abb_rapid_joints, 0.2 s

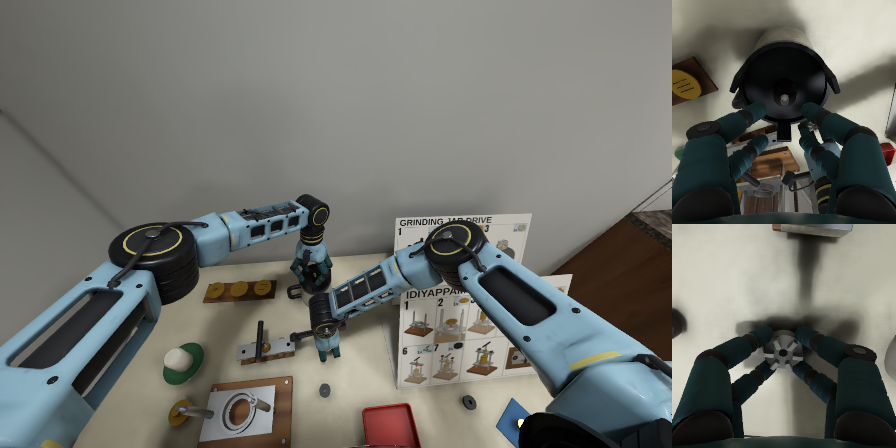R joints 75 5 -128 88 -108 51 -94, 345 -2 14, 0 0 -100, 99 15 0, 20, tips 20 -17 130, 19 18 130, -19 15 129, -19 -16 129. L joints 80 3 -105 55 97 -82 121, 493 26 152, -20 7 -98, -36 -93 1, 32, tips 19 24 131, 19 -24 131, -19 -24 131, -19 24 131. Torso joints 812. Base. Head -6 46. Camera 135 -8 733, 69 -7 -72, -10 -99 0
T_ROB_R: MoveAbsJ [74.7,4.9,-128.0,87.5,-108.1,51.4,-94.3], vmax, fine, tool0;
T_ROB_R: g_MoveTo 19.7;
T_ROB_R: Set_thumb [19.6,-17.5,129.5];
T_ROB_R: Set_index [18.6,18.4,129.8];
T_ROB_R: Set_middle [-18.6,15.0,129.4];
T_ROB_R: Set_ring [-18.6,-15.6,129.5];
T_ROB_L: MoveAbsJ [79.9,3.3,-105.0,55.3,97.3,-81.9,120.7], vmax, fine, tool0;
T_ROB_L: g_MoveTo 31.9;
T_ROB_L: Set_thumb [18.5,24.0,131.2];
T_ROB_L: Set_index [18.6,-24.1,130.8];
T_ROB_L: Set_middle [-18.6,-24.2,130.9];
T_ROB_L: Set_ring [-18.6,24.2,130.9];
Set_torso [811.7];
Set_base [0.0,0.0,0.0];
Set_head [-5.8,45.7];

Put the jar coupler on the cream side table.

T_ROB_R: MoveAbsJ [75.2,5.0,-127.8,88.2,-108.0,51.7,-94.1], vmax, fine, tool0;
T_ROB_R: g_MoveTo 35.4;
T_ROB_R: Set_thumb [18.6,-27.5,130.5];
T_ROB_R: Set_index [18.6,26.4,130.8];
T_ROB_R: Set_middle [-18.6,26.0,130.4];
T_ROB_R: Set_ring [-18.6,-26.6,130.5];
T_ROB_L: MoveAbsJ [77.4,1.8,-106.1,52.0,96.4,-79.4,119.7], vmax, fine, tool0;
T_ROB_L: g_MoveTo 31.8;
T_ROB_L: Set_thumb [18.5,24.3,130.5];
T_ROB_L: Set_middle [-18.6,-23.7,130.8];
Set_base [-0.1,-0.1,0.0];
